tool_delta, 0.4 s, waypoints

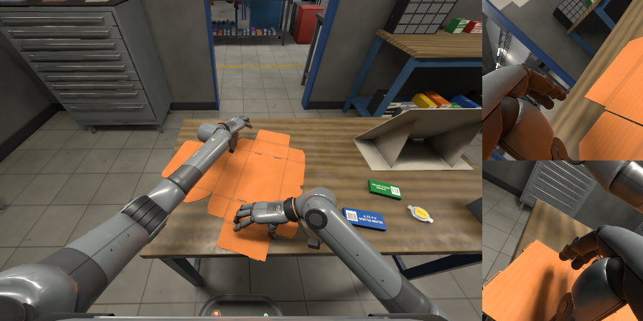R 39 566 212, -30 95 -7, -94 -28 20, 96, tips 17 -18 118, 29 101 125, 6 101 125, -17 102 121. L 3 551 645, 20 88 44, -59 47 -66, 90, tips 16 5 124, 28 -100 125, 6 -101 125, -17 -101 121. Base. Head 0 49. Camera 1391, 0 75 66, 100 0 0

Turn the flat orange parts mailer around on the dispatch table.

R525560521491497493493t501505503i500500500m500500500r500500500 L538472514501500500501t504501501i500500500m500501500r500500500 B500500500 E503500
